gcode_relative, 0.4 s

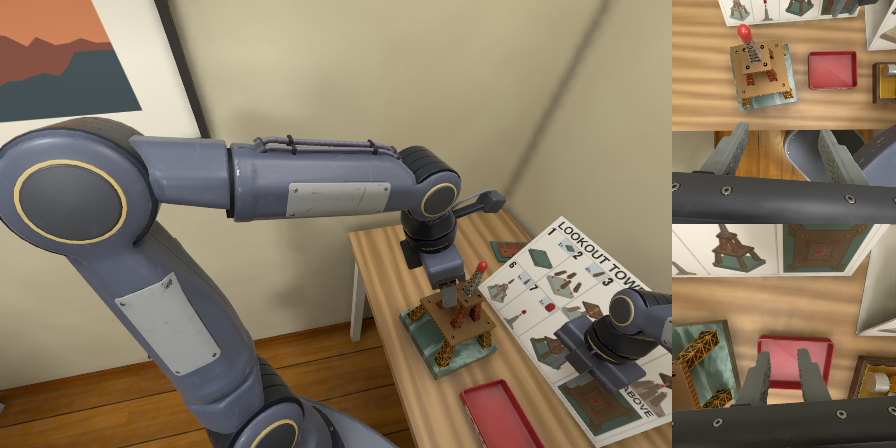R 469 -194 182, 0 0 -100, -55 -84 0, 26. L 380 74 374, 23 -25 -94, -74 -67 0, 70. Base. Camera 39 47 801, 58 41 -71, 58 -82 0

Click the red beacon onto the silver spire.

M2
